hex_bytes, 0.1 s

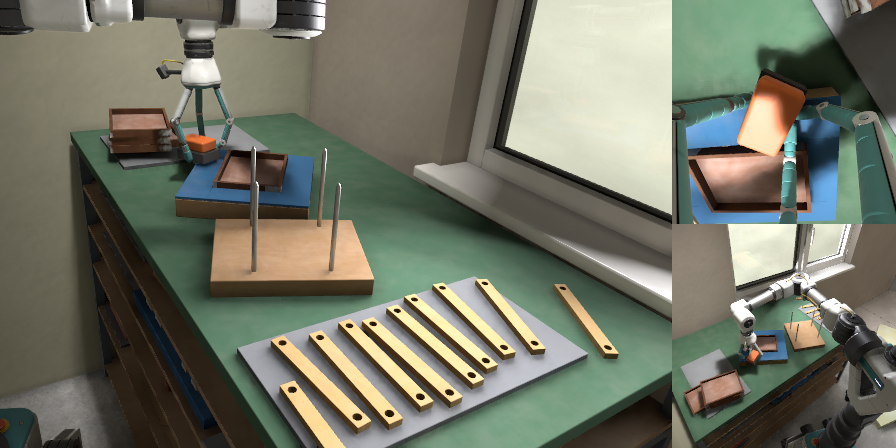R -249 432 1187, 6 100 -5, 61 0 80, 37, tips 0 -46 198, 13 9 196, -4 11 196. Base. Camera 1290, 4 44 90, 100 -8 0

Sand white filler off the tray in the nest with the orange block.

7BA78D8007F97FE769E05800800800800800800800800800800800800
